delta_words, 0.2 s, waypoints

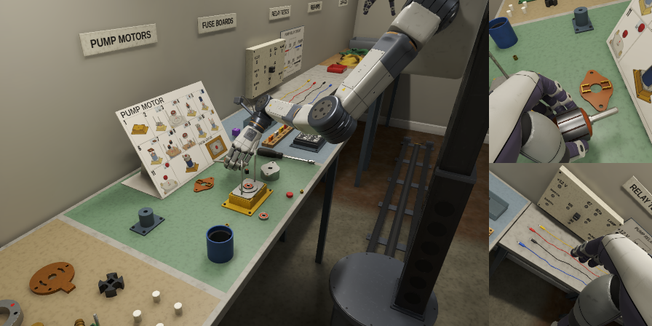R 592 114 1601, 0 100 0, -86 0 51, 96, tips 15 -12 123, 21 106 124, 4 106 125, -13 107 122, -28 104 102. L -44 544 1015, -41 90 14, 33 0 95, 38, tips 15 -21 124, 20 -74 125, 3 -74 125, -13 -69 122, -27 -69 109. Camera 608, 0 48 88, 100 0 0

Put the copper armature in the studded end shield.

R right 1 cw 1 L right 2 up 20 near 5 tipnear 4 cw 7 tipright 6 close 14t503454479i500528491m501515495r501507498l500500500
